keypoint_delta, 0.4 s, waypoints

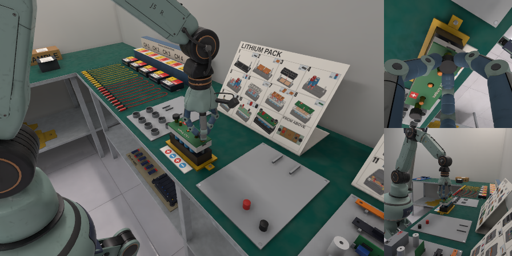R 10 378 520, 0 100 0, -83 0 -56, 18, tips 0 -17 146, 15 8 146, -15 9 146. Base. Camera 490, -3 57 82, 100 5 0

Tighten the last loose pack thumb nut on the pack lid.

R500500500506499504495499496t500496500i503502500m496502500 B500500500
